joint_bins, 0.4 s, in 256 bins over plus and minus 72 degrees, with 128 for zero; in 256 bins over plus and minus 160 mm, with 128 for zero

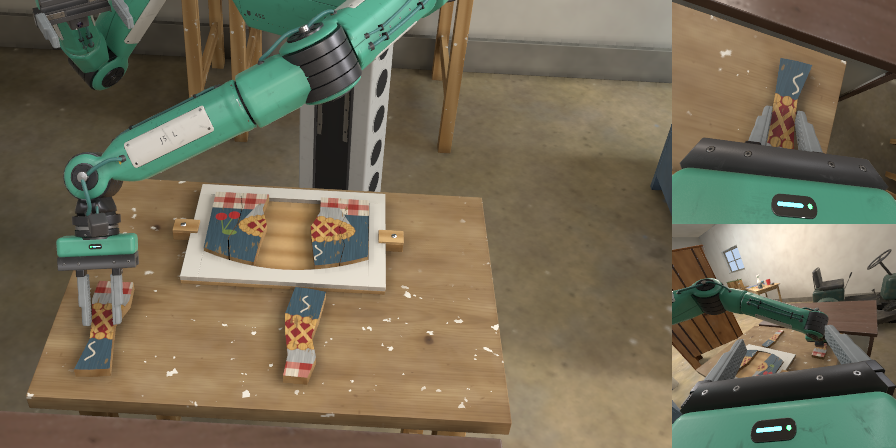R joints 16 28 7 137 -102 65 -11, 496 -181 304, 58 81 -7, 81 -58 -5, 110. L joints 91 -3 -122 54 70 -67 -80, 801 19 28, 51 31 -80, 52 -86 -1, 33. Torso joints 587. Camera 1503 690 1016, -70 -30 -65, -42 90 4

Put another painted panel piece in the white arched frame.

127 128 128 128 128 128 127 255 131 129 127 131 130 127 129 53 131
